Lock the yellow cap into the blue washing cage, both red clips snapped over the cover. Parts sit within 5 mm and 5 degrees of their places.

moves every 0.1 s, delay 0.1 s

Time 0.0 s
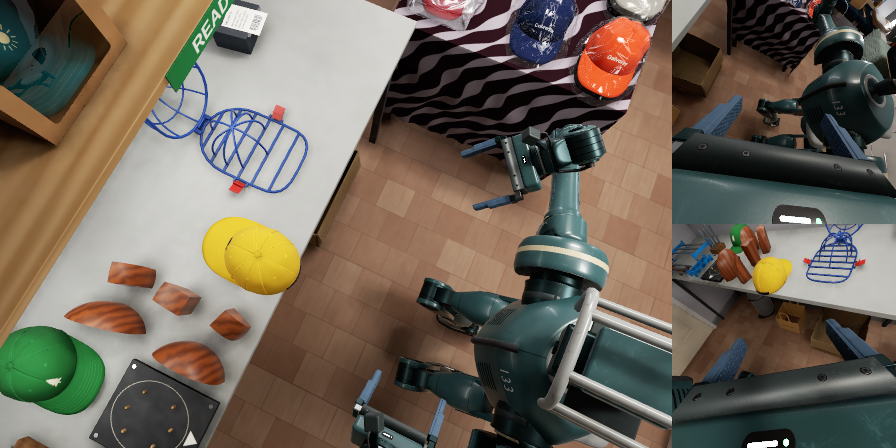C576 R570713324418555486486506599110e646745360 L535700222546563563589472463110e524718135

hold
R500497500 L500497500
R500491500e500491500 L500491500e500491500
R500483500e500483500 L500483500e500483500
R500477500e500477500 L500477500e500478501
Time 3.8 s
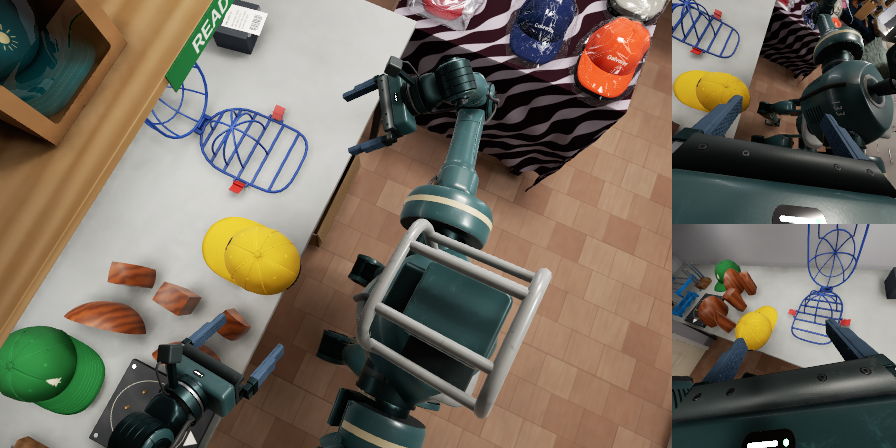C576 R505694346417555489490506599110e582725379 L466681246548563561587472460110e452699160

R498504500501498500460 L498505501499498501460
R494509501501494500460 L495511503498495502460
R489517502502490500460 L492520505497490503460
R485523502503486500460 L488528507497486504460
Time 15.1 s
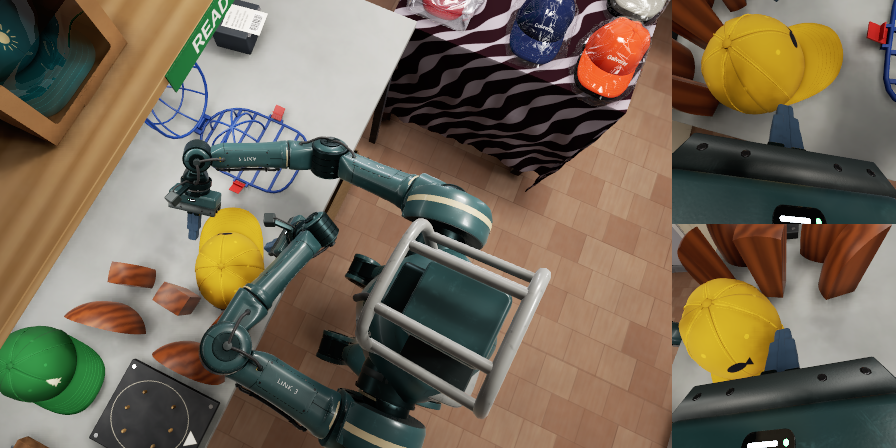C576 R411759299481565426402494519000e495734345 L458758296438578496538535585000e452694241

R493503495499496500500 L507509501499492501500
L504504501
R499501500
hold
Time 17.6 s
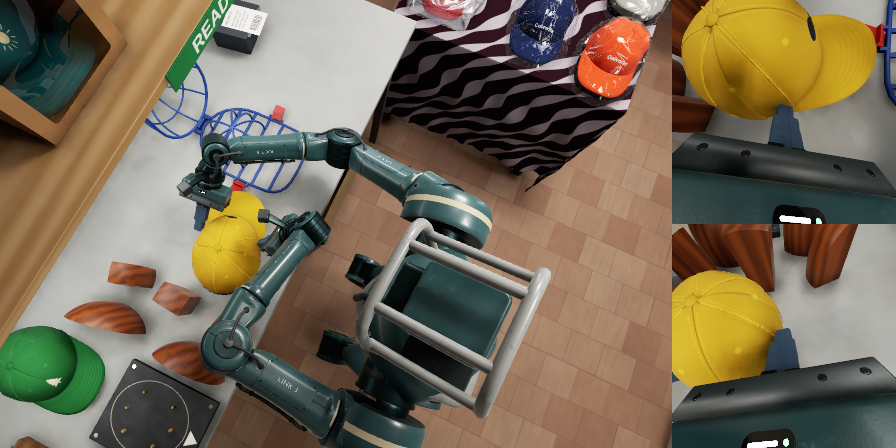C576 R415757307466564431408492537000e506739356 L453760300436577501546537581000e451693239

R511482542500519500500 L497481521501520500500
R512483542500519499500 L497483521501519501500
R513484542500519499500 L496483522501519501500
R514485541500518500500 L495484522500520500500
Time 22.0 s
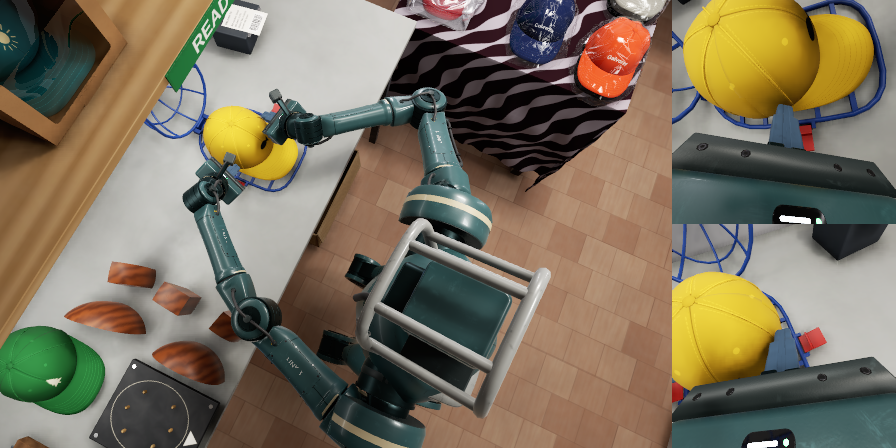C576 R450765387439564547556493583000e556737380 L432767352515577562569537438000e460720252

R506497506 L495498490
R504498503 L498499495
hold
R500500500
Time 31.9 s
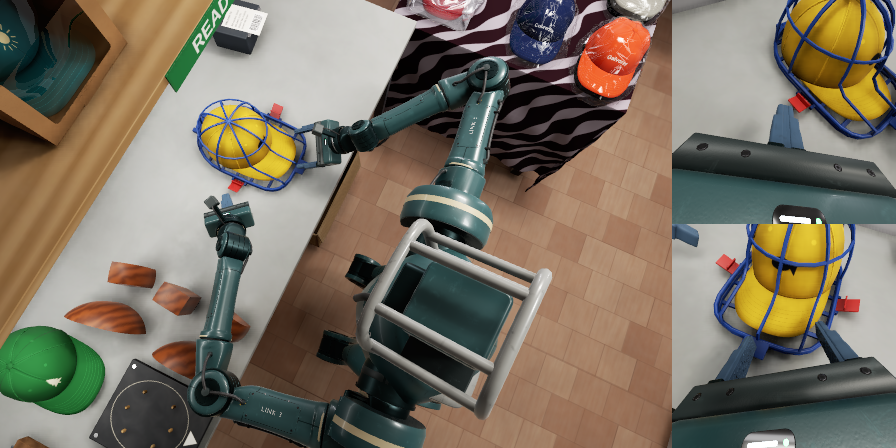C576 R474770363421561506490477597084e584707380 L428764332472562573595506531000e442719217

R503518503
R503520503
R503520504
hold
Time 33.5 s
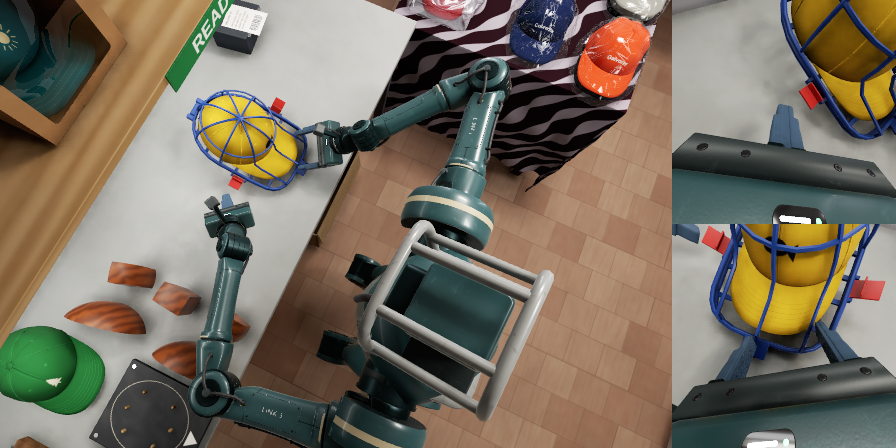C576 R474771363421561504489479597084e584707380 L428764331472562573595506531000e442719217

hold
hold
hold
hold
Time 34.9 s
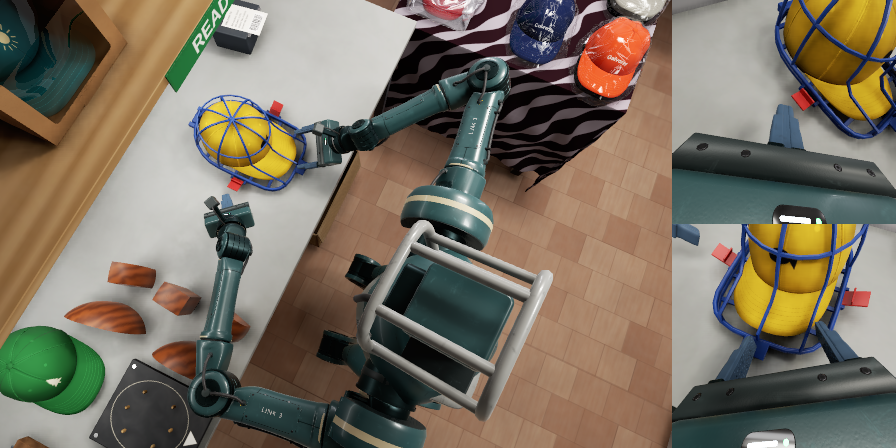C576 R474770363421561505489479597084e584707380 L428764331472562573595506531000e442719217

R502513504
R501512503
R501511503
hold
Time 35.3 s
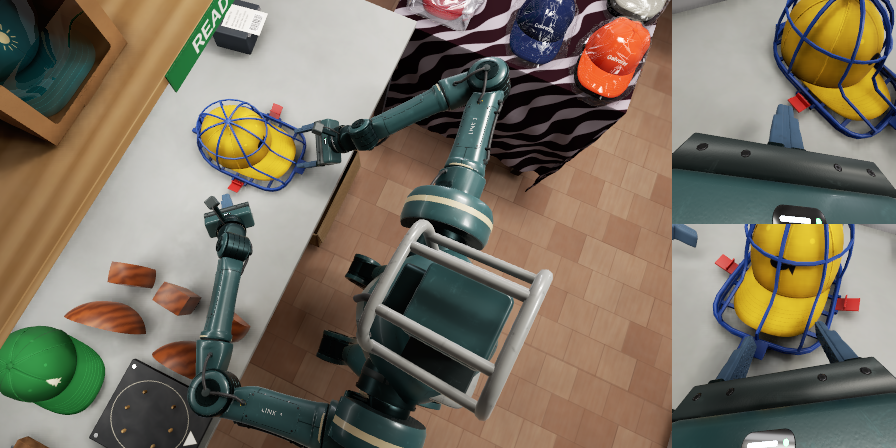C576 R474770363421561506490478597084e584707380 L428764332472562573595506531000e442719217

R501510502
R501509502
R501508502
R502506502
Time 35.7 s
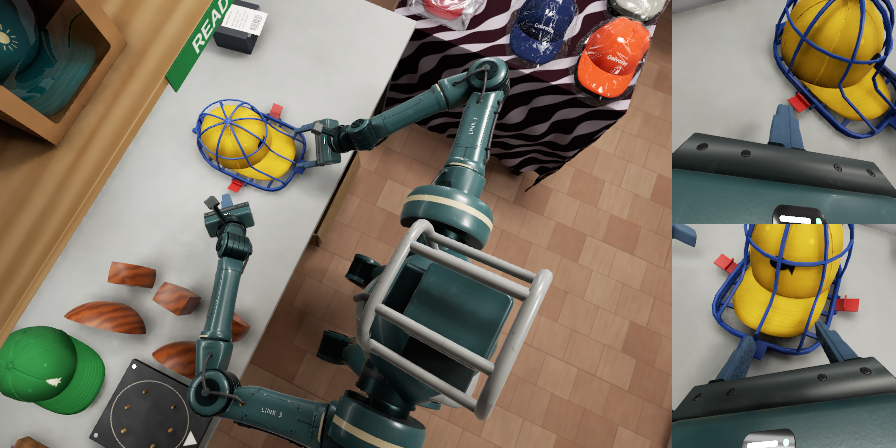C576 R473770364422562506490477597084e584707380 L428764332472562573595506531000e442719217

R502504501
R501501501
R502496500
R504490499
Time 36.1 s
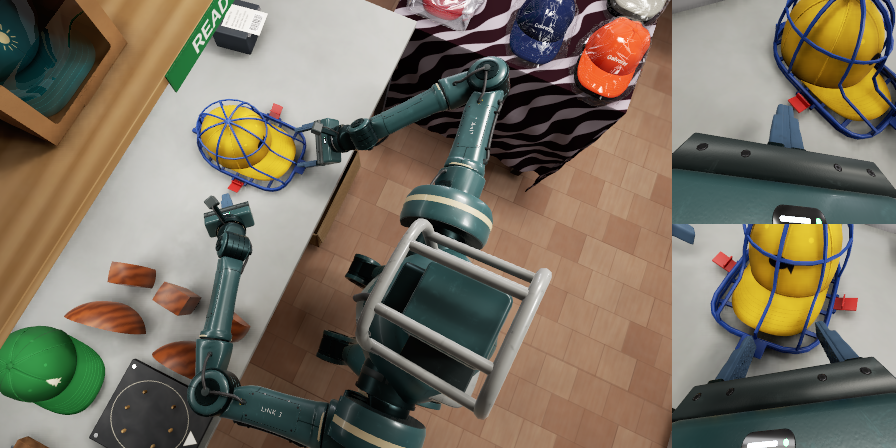C576 R474769364423563507490477597084e584707380 L428765332472562573595506531000e442719217

R504487498
R503489498
R502495499
hold
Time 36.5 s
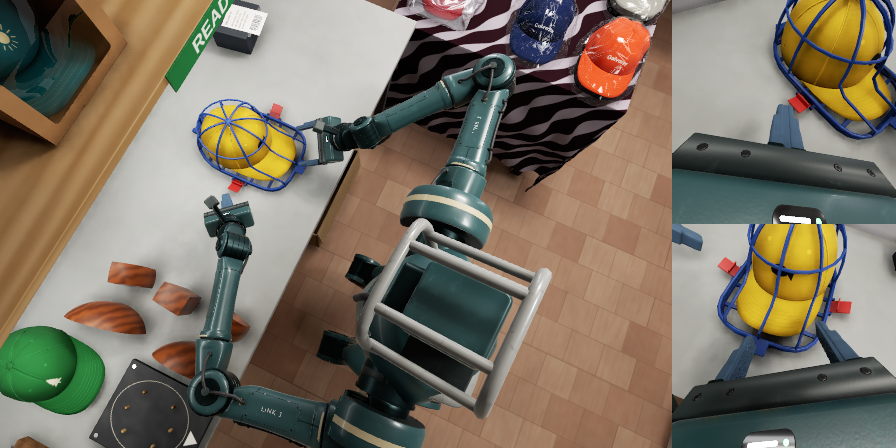C576 R475765363423563508490476596085e585703380 L428765332472562573595506531000e442719217

L500501500
hold
R501500501500500500460
R504498506501499500460
R509497513502497501460
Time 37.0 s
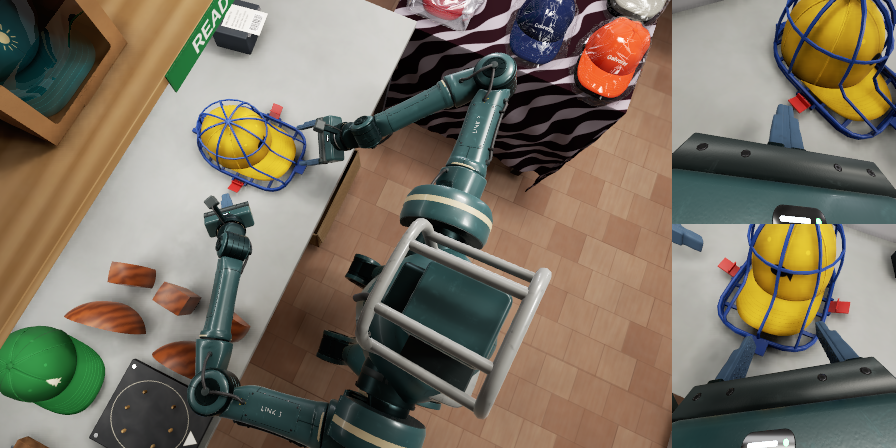C576 R476765364423563508490475596080e586702379 L428765332472562573595506531000e442719217

R516495525503493502460
R520494534504491501460
R511495536504491501460
R497496534504491502460
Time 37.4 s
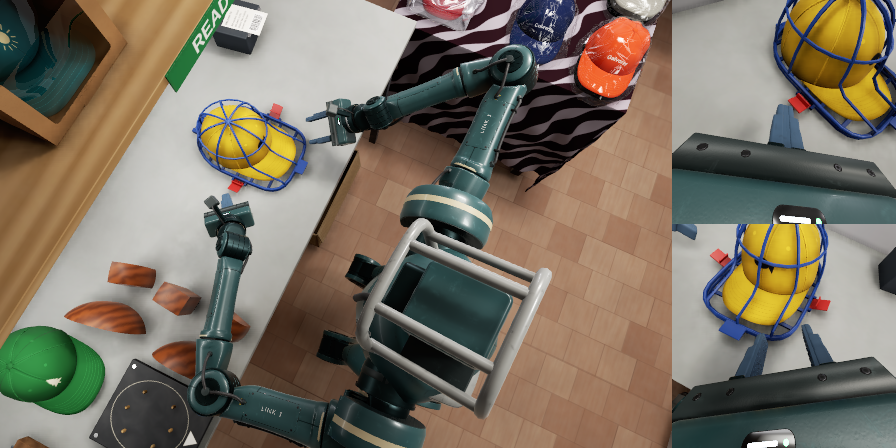C576 R483763375421562503481471594044e590689375 L428765332472562573595506531000e442719217

R488498532504491502460
R482498533504491502500e460482506 L499501500500498500500
R478499532504490502500 L499500500499497500500
R472502532505490502500 L498501501498494501500
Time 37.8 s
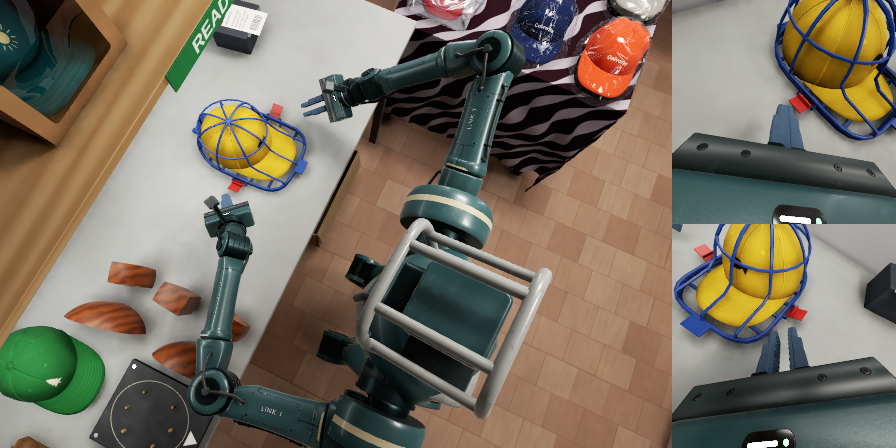C576 R477762390419559496470464588008e578679376 L428765332471563572594506533000e442719217

R467506531505490502500 L497502501498490501500
R466510526504490502500 L498503501498491501500
R468513518503491502500 L499502501499495501500
R478511510503495502500 L500502501
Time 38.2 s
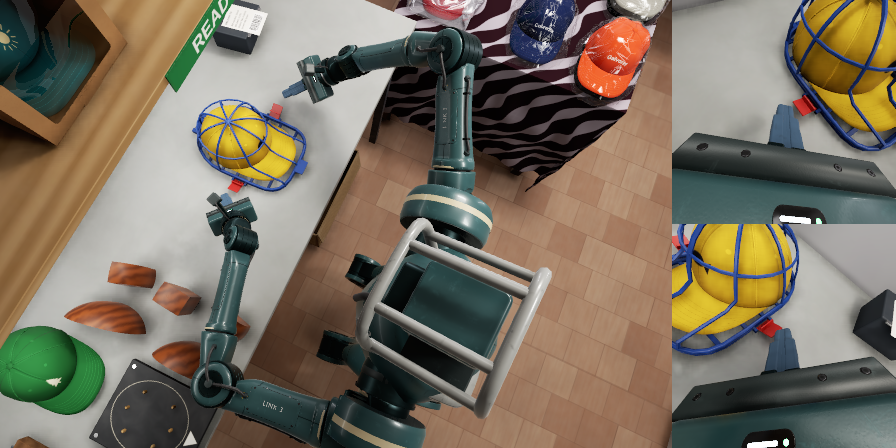C576 R465764402419557489460459582000e558681380 L427766332462564567590508543000e443720221

R492506503
R500502501500500500500
hold
hold
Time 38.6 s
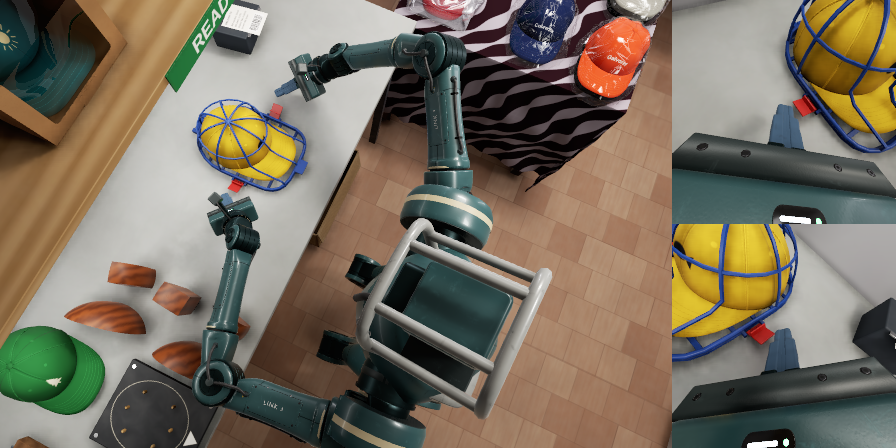C576 R460767405418556486456456579000e551686381 L427766332461564566589509544000e443721221

hold
hold
hold
L499500500
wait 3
R502505501 L500504500
R504511501500501500500 L500509501
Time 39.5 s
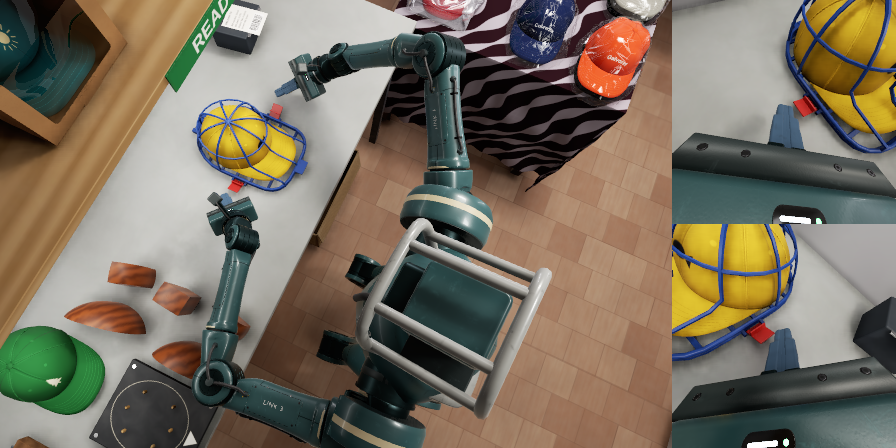C576 R460767405418556486456456579000e551686381 L427766332461564566589509544000e443721221

R505519501 L501515503
R504521500500501500500 L502516505
R500512494500501500500 L504509509
R496499488 L506499512
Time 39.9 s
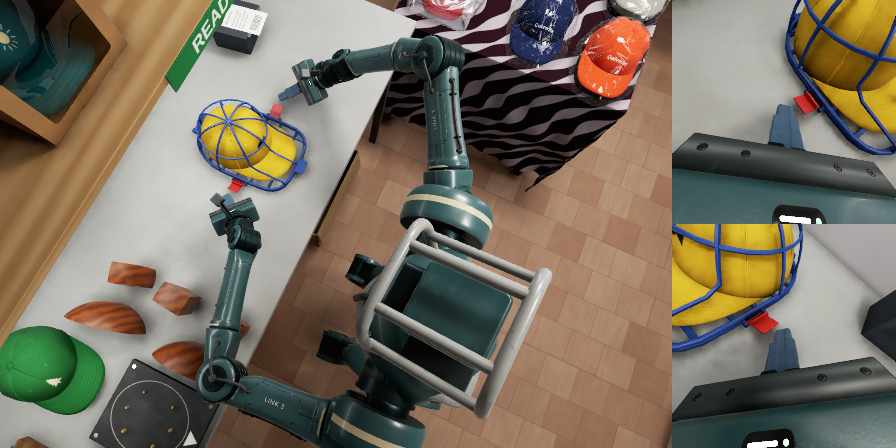C576 R462774405418556487457456579000e552690382 L427771333461564566589509544000e444724223

R494493486 L507492514
R494493486 L506491514
R493495486 L507494514
R493499485 L508499515e505495515
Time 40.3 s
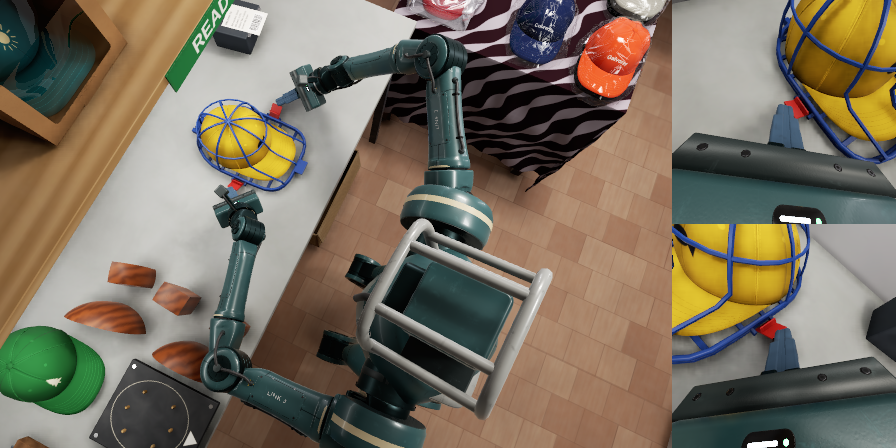C576 R460772400418556488458456579000e553689382 L429769338461564566589509544000e446724228

R493503485 L507504514e506499515
R494507488 L506507512e506503513
R496510492 L505509508e504502509
R498511496 L503510506e503502507
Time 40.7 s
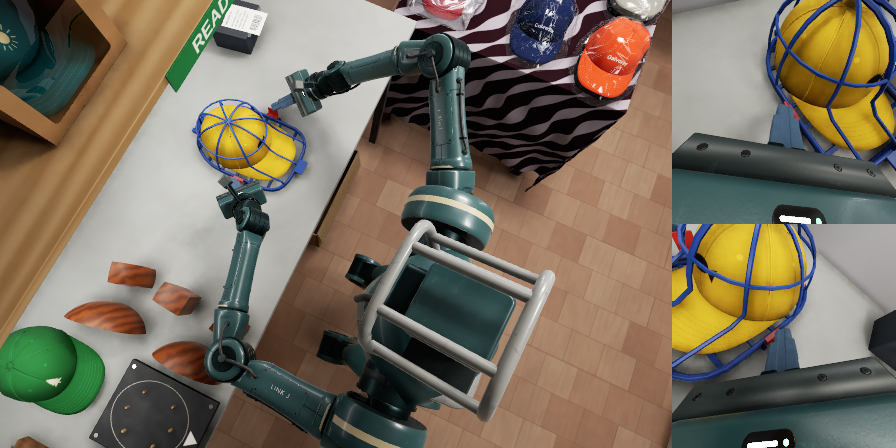C576 R457769395417555488459455579000e554688382 L431766344460563567589509545000e448722233

R499503502500500500500 L498501503500500500510
L496499502500500500505
hold
hold
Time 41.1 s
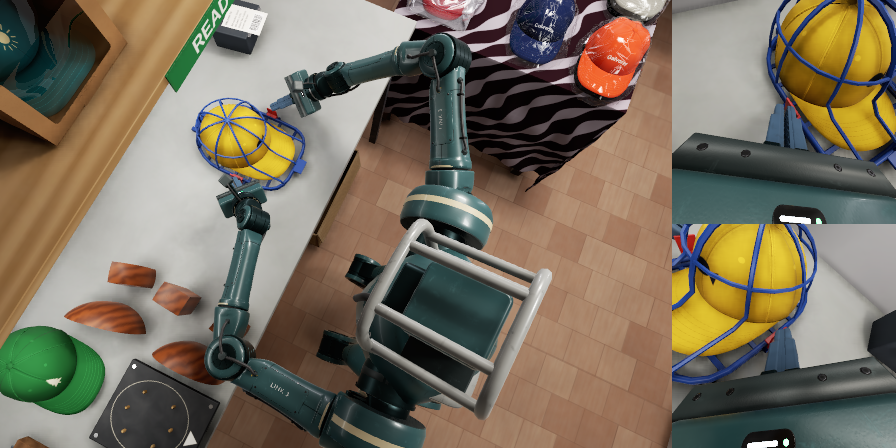C576 R457769395416554489460454579000e555688382 L431767344460563566589509545000e448722233

hold
R501504503499500498500 L499500498
R503503507 L497499495
R506502513500500497500 L495498490500501499500
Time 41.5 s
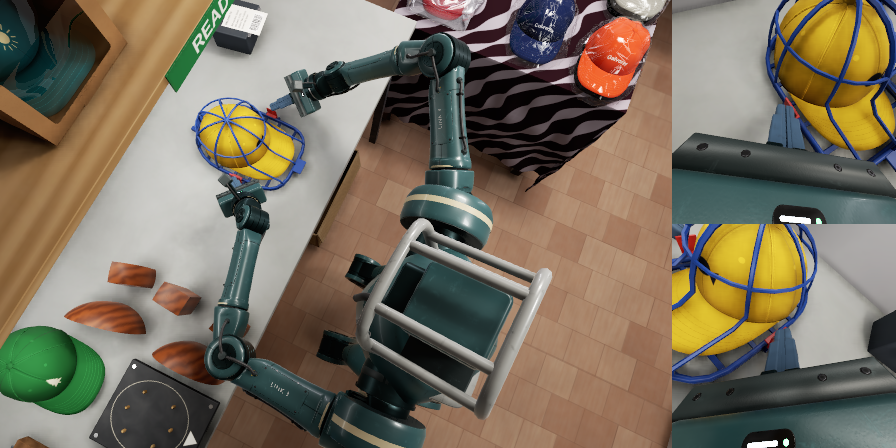C576 R457769395417554488459455580000e554688382 L431767344460563567589509545000e448722233

R509496516500500498540 L496495486499502499540
R517484512500500499540 L502485481499502499540
R525474508500500499540 L511477479500501499540
R529472503500500500540 L518475479500500500540
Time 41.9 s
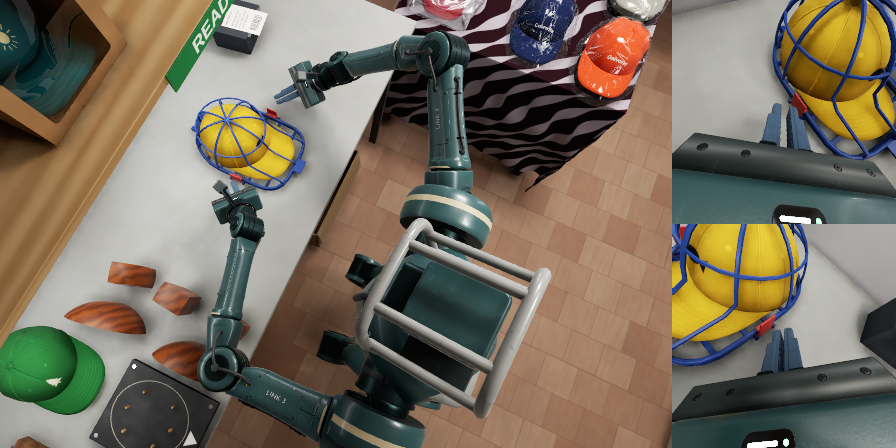C576 R461767401418557488458457580008e554684380 L430764338462564567590509543014e445720227

R530477499500500500540 L520478480500500500540
R530480498500500500540 L521480480500500500540e495487486
R530480498500500500540 L521480480500500500540e495485485
R528480497500500500540 L520481481500500500540
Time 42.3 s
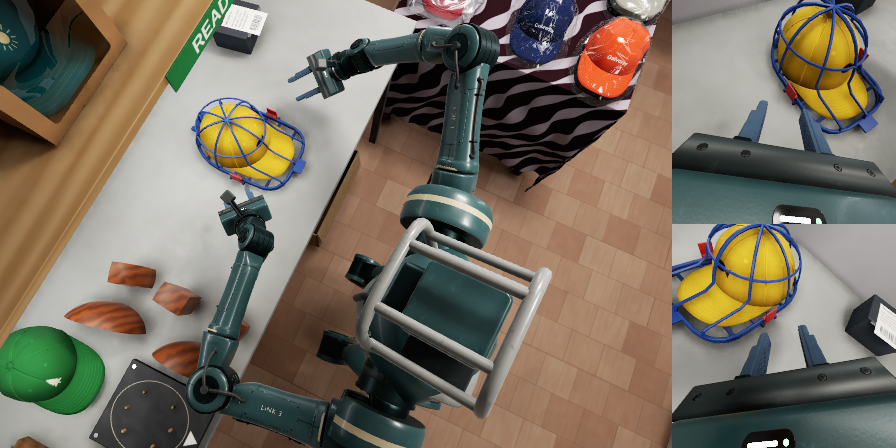C576 R474756401418557488458457580044e565673376 L438753329462564567590509543050e442715219

R526482498500500499540 L518482483499500499540
R519487499500500499540 L513486488499500499540
R512492499500500500539 L508493492500500500533
L504497497
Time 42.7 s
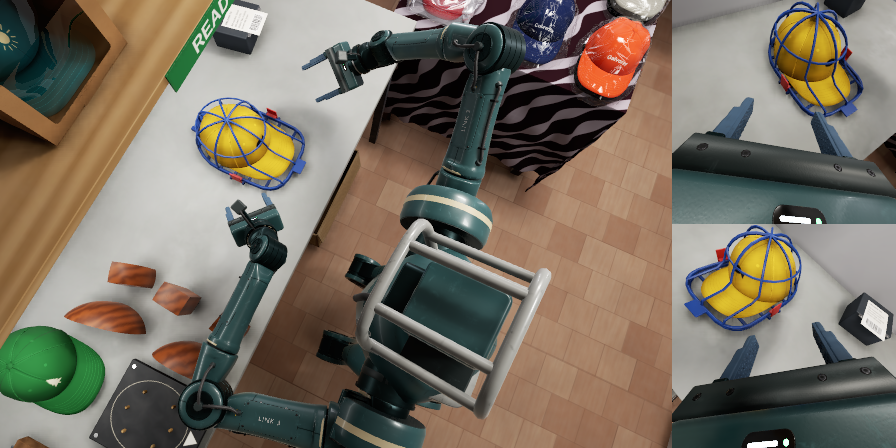C576 R484748400419557488458457580080e571666370 L446746321462564567590508543086e440710214

R501499499 L501499499
hold
hold
hold
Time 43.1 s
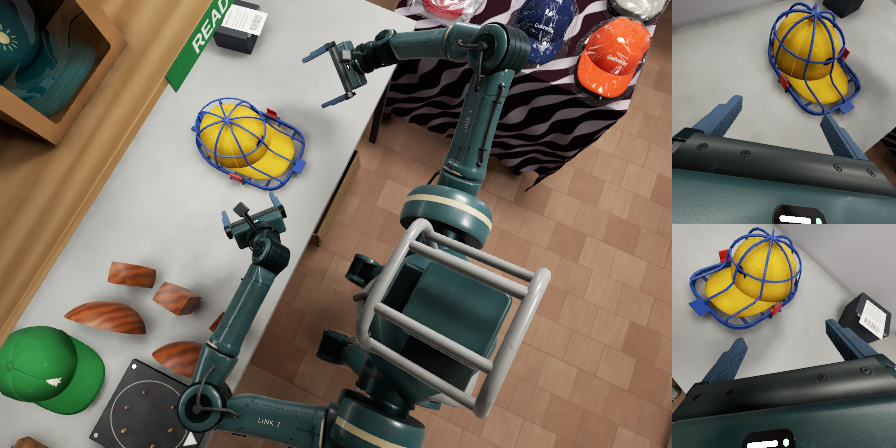C576 R485747400419557488458457580110e572665369 L447745320462564567590508542110e440710213

hold
R500500501
R499500501
hold
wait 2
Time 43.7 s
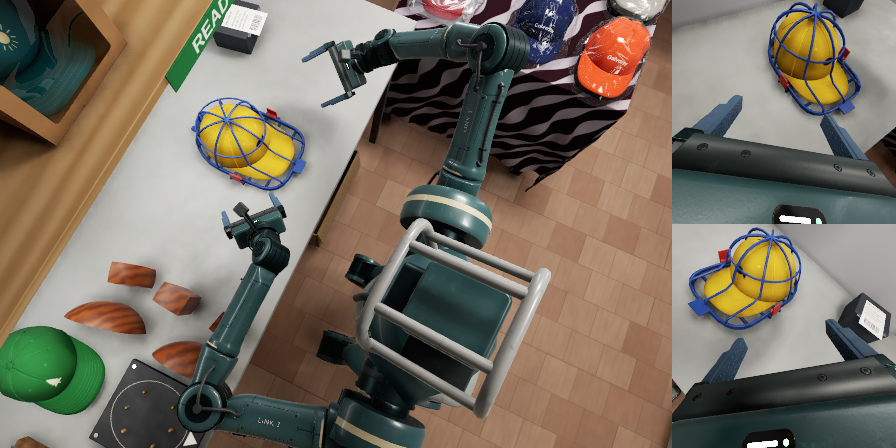C576 R485747400419557488458457580110e572665369 L447745320462564567590508542110e440710213

hold
hold
hold
hold
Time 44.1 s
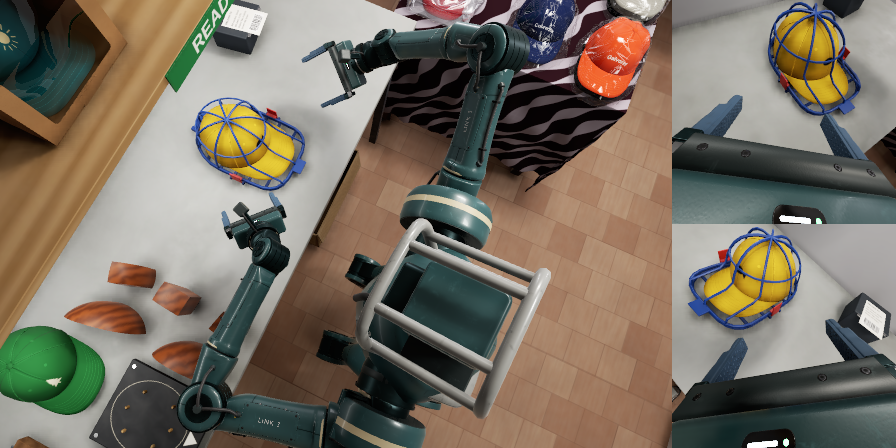C576 R485747400419557488458457580110e572665369 L447745320462564567590508542110e440710213

hold
hold
hold
hold
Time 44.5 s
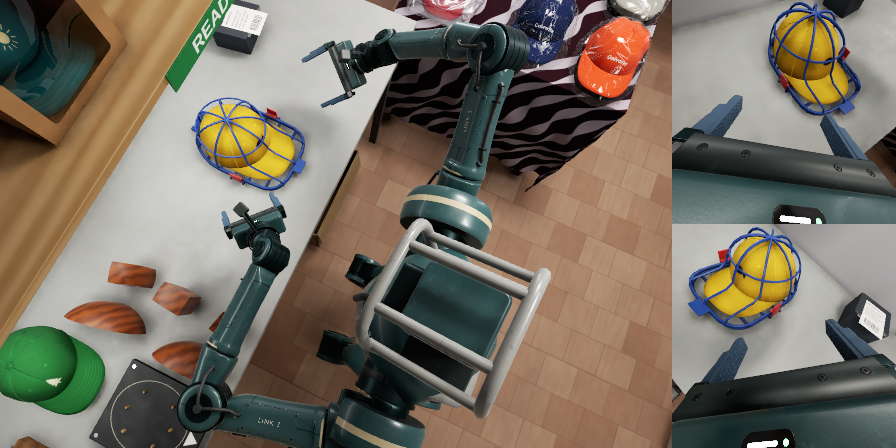C576 R485747400419557488458457580110e572665369 L447745320462564567590508542110e440710213

done
